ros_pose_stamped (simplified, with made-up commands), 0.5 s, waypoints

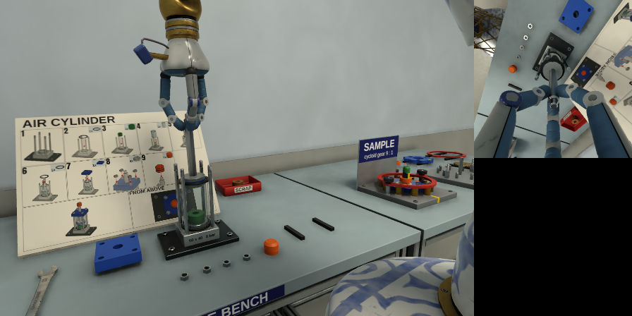R 517 154 1095, 1 0 -100, 100 -10 1, 9, tips 0 -12 146, 11 7 147, -11 7 146. Base. Camera 25 334 1126, 85 -49 -20, -51 -86 -4
pose: {position: {x: 0.5166, y: 0.1544, z: 1.0952}, orientation: {x: 0.741, y: 0.672, z: 0.005, w: 0.003}}
gripper: {position: 0.0094}
thumb: {thumb_x: 0.0000, thumb_y: -0.0120, thumb_z: 0.1463}
index: {index_x: 0.0115, index_y: 0.0068, index_z: 0.1467}
middle: {middle_x: -0.0108, middle_y: 0.0066, middle_z: 0.1459}
base: {forward: 0.0000, left: 0.0000, turn_left: 0.000}

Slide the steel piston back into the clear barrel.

pose: {position: {x: 0.5162, y: 0.1546, z: 1.0536}, orientation: {x: 0.741, y: 0.672, z: 0.005, w: 0.003}}
gripper: {position: 0.0120}
thumb: {thumb_x: 0.0000, thumb_y: 0.0082, thumb_z: 0.1341}
index: {index_x: -0.0146, index_y: -0.0110, index_z: 0.1258}
middle: {middle_x: 0.0137, middle_y: -0.0074, middle_z: 0.1273}
base: {forward: -0.0001, left: 0.0000, turn_left: 0.000}
